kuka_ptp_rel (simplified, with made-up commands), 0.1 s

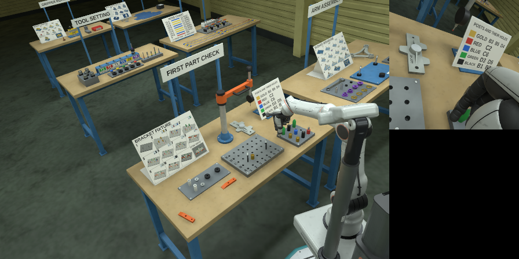R joints -5 2 108 -30 41 21, 647 30 133, 1 1 -100, 97 -25 0, 22, tips 21 36 177, 22 97 178, 9 61 105, -14 57 93, -30 56 84. Torso joints 406. Base. Camera -630 732 1211, 81 -13 -57, -25 -96 -14

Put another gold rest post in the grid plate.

PTP_REL {A1 2.85, A2 1.25, A3 -1.33, A4 3.17, A5 -0.61, A6 -4.76}
GRIP(21.5)
